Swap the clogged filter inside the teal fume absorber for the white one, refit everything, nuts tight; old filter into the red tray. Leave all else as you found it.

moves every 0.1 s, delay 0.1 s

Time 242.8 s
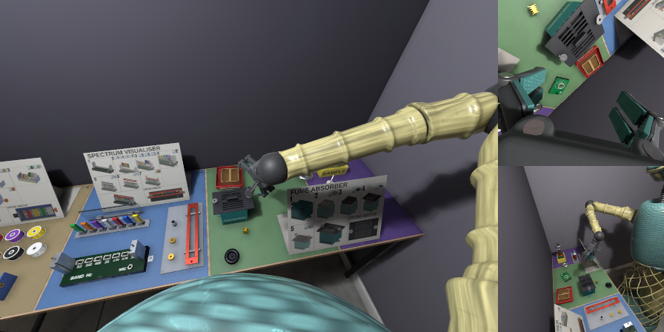C546 R508638369478580556439444556112e632548336 E506546

done
